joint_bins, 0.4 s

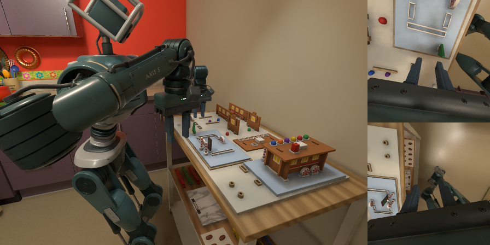R joints 103 77 -78 130 108 -106 -74, 310 -301 223, 0 0 -100, -76 -65 0, 40. L joints 86 41 -83 117 -91 95 6, 392 130 125, 1 0 -100, -94 -34 0, 30. Torso joints 424. Base. Camera 336 -751 446, -2 92 -38, 100 2 0

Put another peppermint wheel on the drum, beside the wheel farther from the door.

128 128 128 128 128 128 128 93 118 190 129 147 123 121 85 70 128 128 128 128
